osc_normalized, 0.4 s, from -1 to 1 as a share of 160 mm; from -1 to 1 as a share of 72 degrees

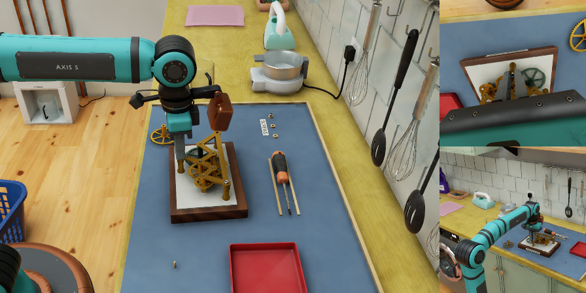R 594 43 104, 0 0 -100, -16 99 0, 9. Camera 654 -714 694, 3 79 -61, 100 -4 1

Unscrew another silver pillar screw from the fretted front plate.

[0.000, 0.000, 0.000, -0.001, -0.001, 0.663, 0.88]
